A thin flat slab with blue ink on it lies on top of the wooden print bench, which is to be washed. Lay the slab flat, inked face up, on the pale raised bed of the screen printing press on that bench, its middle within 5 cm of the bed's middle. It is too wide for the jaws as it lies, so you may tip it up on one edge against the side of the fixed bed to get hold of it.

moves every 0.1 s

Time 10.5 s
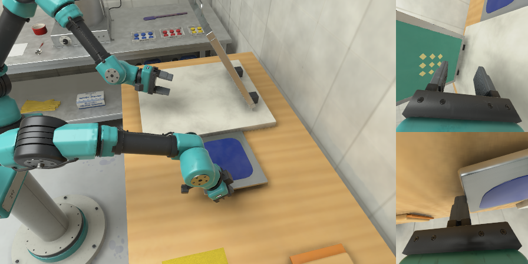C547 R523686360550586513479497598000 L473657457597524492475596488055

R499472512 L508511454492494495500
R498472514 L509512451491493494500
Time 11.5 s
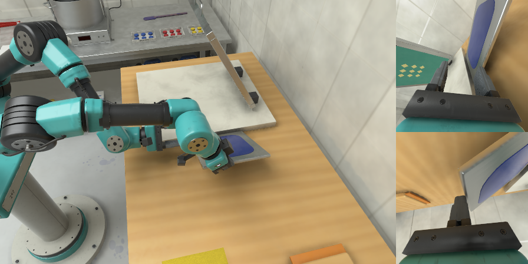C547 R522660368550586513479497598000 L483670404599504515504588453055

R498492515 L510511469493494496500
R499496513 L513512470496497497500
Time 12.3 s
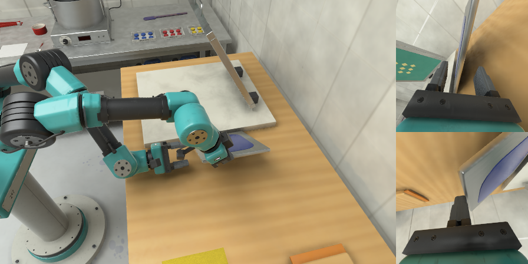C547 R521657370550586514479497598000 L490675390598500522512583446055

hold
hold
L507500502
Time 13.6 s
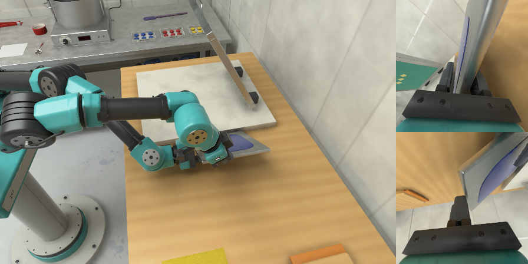C547 R521657370550586514479497598000 L510675394598500522512583446035

L500500500500500500465
hold
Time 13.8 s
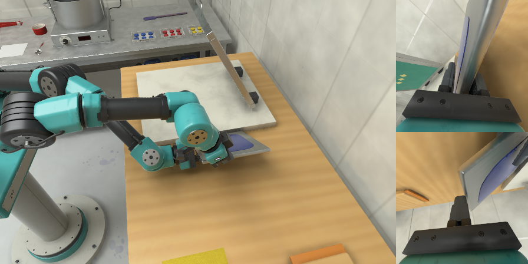C547 R521657370550586514479497598000 L510675394598500522512583446025

hold
hold
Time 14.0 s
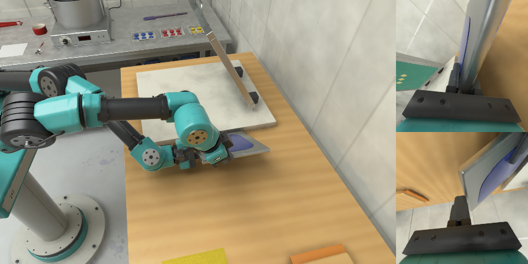C547 R521657370550586514479497598000 L510675395598500522512583446013

hold
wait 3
R500499505
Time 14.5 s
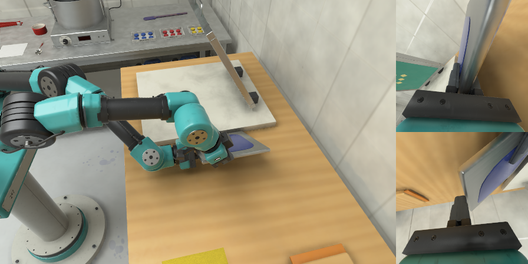C547 R521657370550586514479497598000 L510675394598500522512583446013

R501496499
R502488489 L500501499502500501500
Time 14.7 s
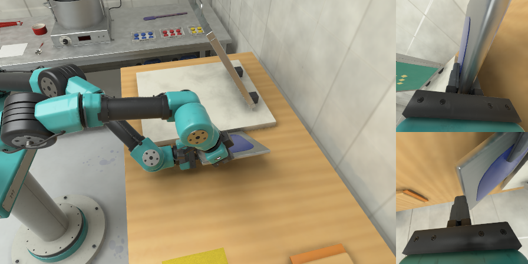C547 R522656370549586515478496597000 L510676394598500522512585448013

R502482477 L500500499502501503500
R496480472501500500500 L501498498504501505500
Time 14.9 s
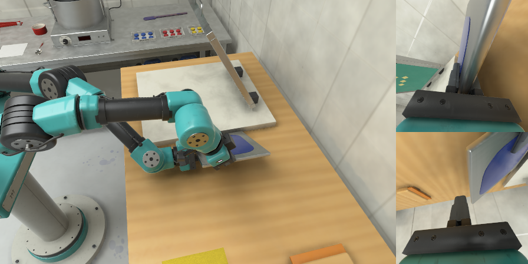C547 R522651364549586515478495598000 L511677393598501522510586451013

R490479470 L501497495508502509500
R486478470 L501495493510502511500
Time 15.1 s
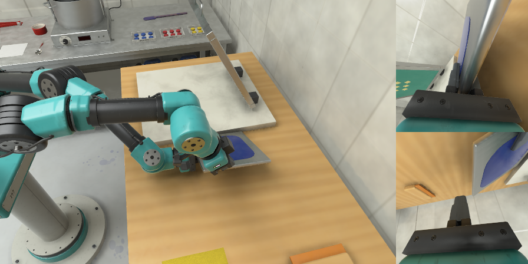C547 R519647357549585516478495597000 L511678392598507520502591459013

R485478472 L502494493510502511500
R485480474 L502495493510502510500
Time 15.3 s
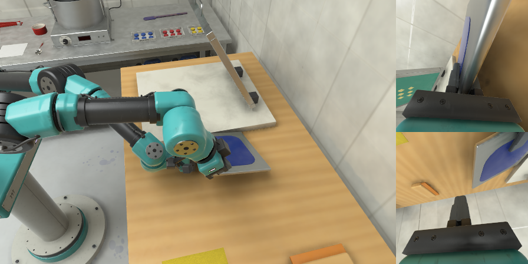C547 R516642351550585516478495597000 L511678390597516519491594468013

R486482475 L502494492511502508500
R490487482 L501494493511502507500
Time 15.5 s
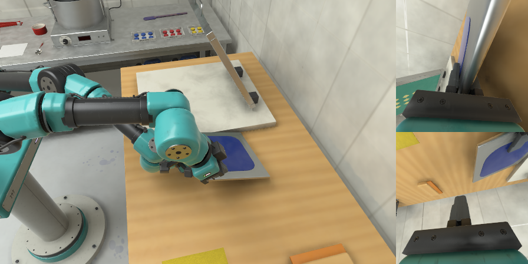C547 R513638346550585516478495597000 L511678388595523520482596477014

R494492489 L501493494512502507500
R497496495 L502492495514502505500
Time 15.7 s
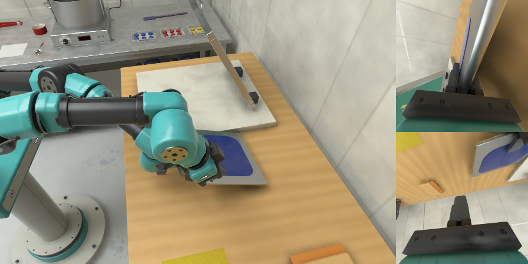C547 R512637344549586516478495597000 L511678387594529520473595487015

L502491496514502502500
L502488498515504499500
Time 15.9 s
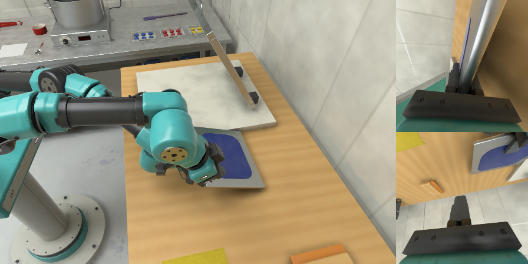C547 R512637344549586516478495597000 L512677386593531521469595497015

L501486500514504496500
L501488500511502495500
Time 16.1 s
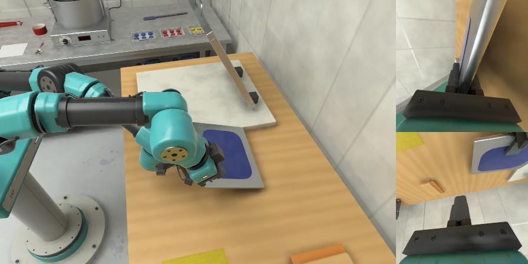C547 R512637344549586516478495597000 L512675387593530520469595505015

L500488500508501494500
L500490500505501495500
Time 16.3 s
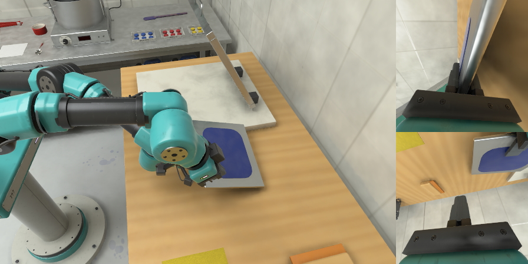C547 R512637344549586516478495597000 L512674387594527521470595510015

L500493500503500495500
L500495500502500494500
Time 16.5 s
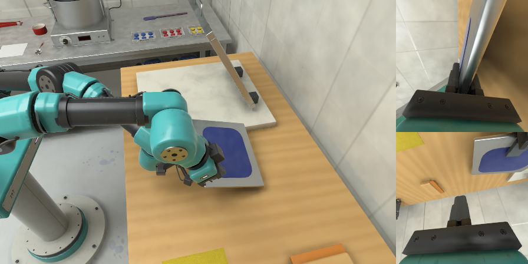C547 R512637344549586516478495597000 L512673387594527521470595511015

L500495500
L500495500502500495500
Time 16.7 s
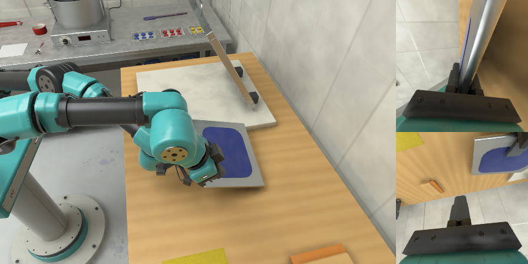C547 R512637344549586516478495597000 L511673387594526520471595511015

hold
L501496500503500495500
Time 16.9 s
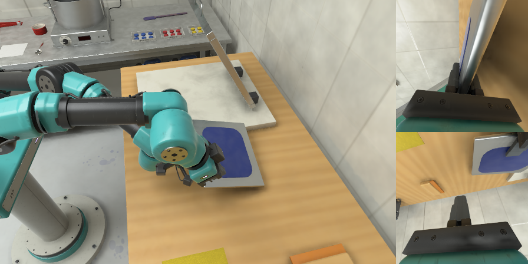C547 R512637344549586516478495597000 L511674387594526521472595511015

hold
hold
hold
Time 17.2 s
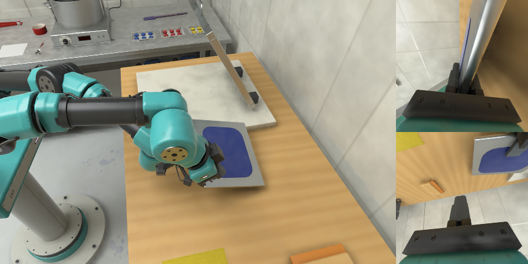C547 R512637344549586516478495597000 L512673387594525521472595512015

hold
L501494500
hold
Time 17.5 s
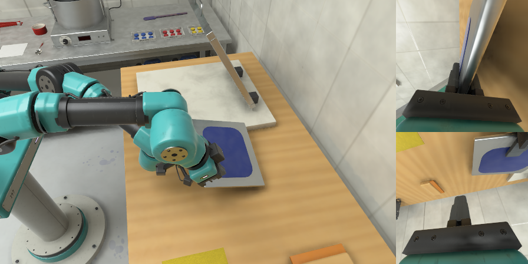C547 R512637344549586516478495597000 L512673387594525521472595512015

L501494500
hold
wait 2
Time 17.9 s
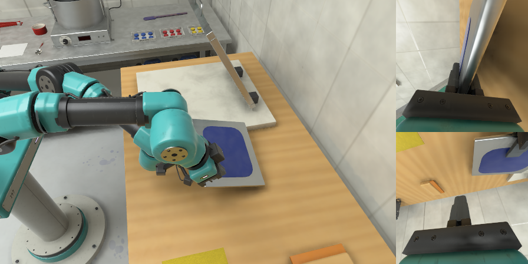C547 R512637344549586516478495597000 L512673387594525521472595512015

L499495504
L498495509
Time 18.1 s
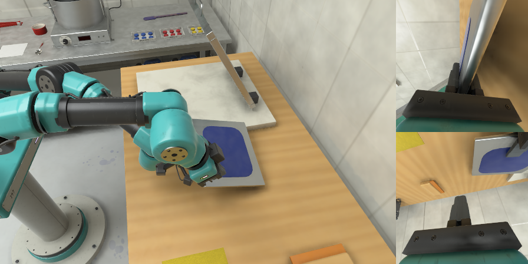C547 R512637344549586516478495597000 L512673387595525521472595512015

L496494517
L494494525502499495500
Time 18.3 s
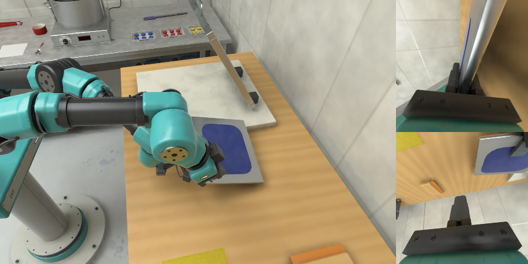C547 R512637344549586516478495597000 L511673391595525520472595512015

L493493534501499495500
L491493540499499495500
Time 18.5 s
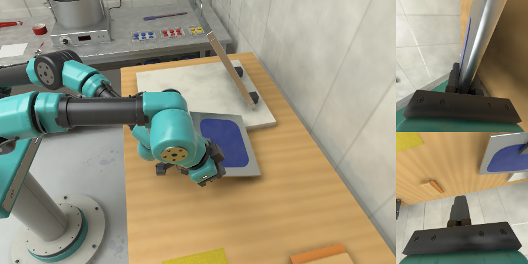C547 R512637344549586516478495597000 L509672398595524520473596511015

L490492544497498495500
L489492545496497495500
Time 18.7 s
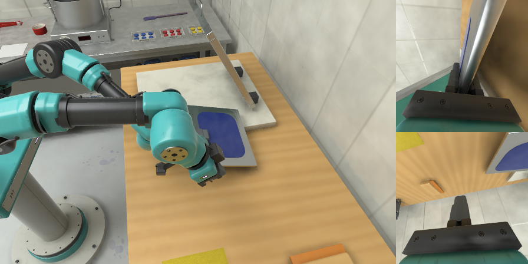C547 R512637344549586516478495597000 L507672405595525520473596509015

L490493545496498494500
L490493545496498494500
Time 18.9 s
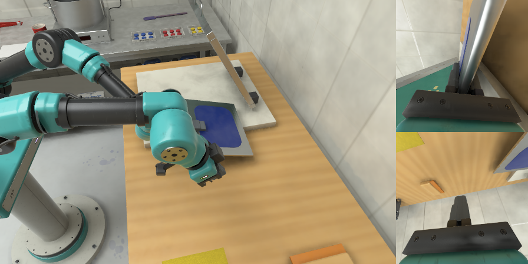C547 R512637344549586516478495597000 L504671417595524520475597502015

L490493544496497495500
L489493544497498495500
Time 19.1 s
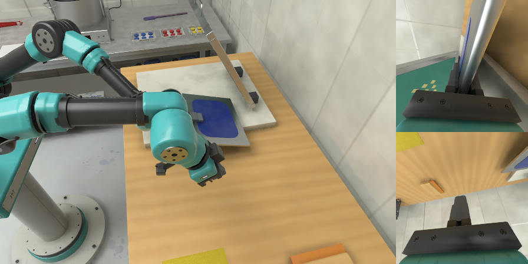C547 R512637344549586516478495597000 L502670427595525520475597497015

L490494545
L490495545
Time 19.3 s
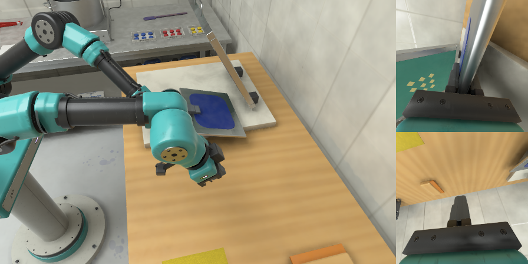C547 R512637344549586516478495597000 L499670437595525520476597495015

L489496545502498496500
L489495545
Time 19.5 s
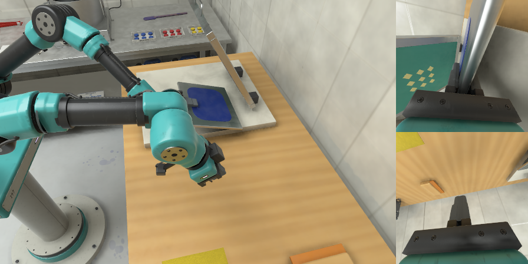C547 R512637344549586516478495597000 L497670447595525520476597495015

L490495545
L490495544
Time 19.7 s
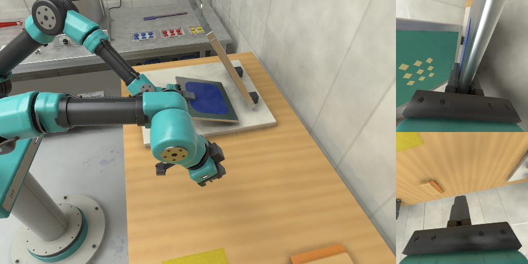C547 R512637344549586516478495597000 L495670454595525520476597495015

L490496542
L490496538
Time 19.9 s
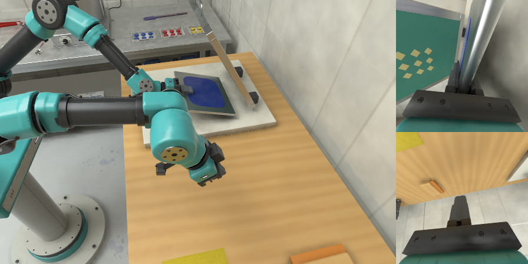C547 R512637344549586516478495597000 L492670466595525521476597495015

L492496530
L495496522
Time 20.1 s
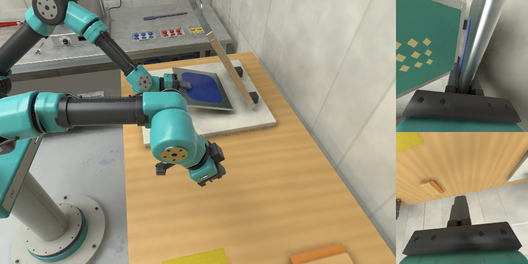C547 R512637344549586516478495597000 L490670473595525521476597495015

L497499515
L497501511
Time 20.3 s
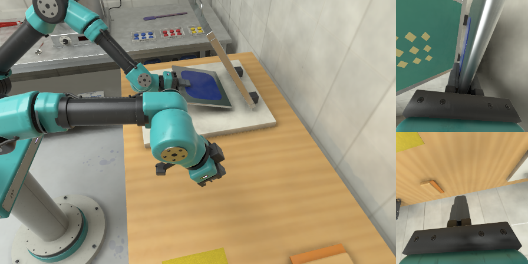C547 R512637344549586516478495597000 L489670476595525521476597495015

L498504507
L499506504
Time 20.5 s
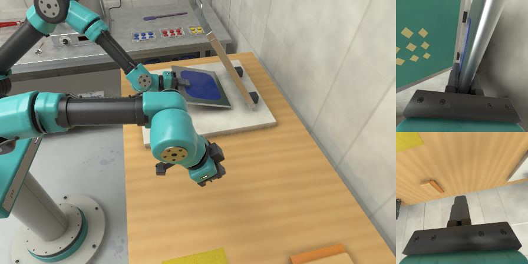C547 R512637344549586516478495597000 L489672478595525521476597495015

L500507501
L500505500
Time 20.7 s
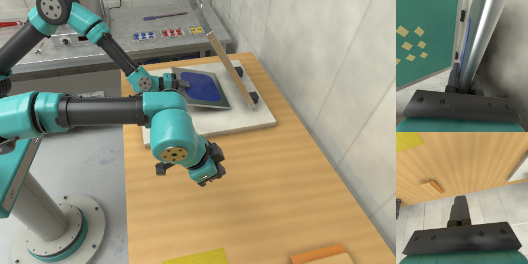C547 R512637344549586516478495597000 L489675479595525521476597495015

L500501500
hold
